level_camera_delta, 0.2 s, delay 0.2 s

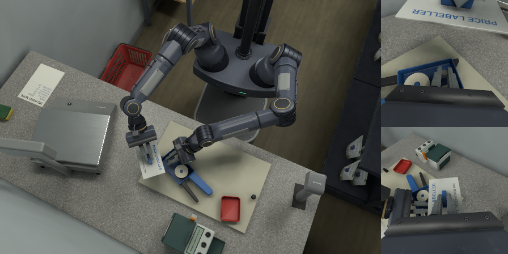R -200 1142 312, 22 69 -68, -95 1 -30, 11. L -129 1260 329, -68 68 -26, -36 0 93, 13. Base. Camera 1306, -3 93 36, 100 3 0

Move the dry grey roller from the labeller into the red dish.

R500500500500500500490 L525459479499489500487 B500500500
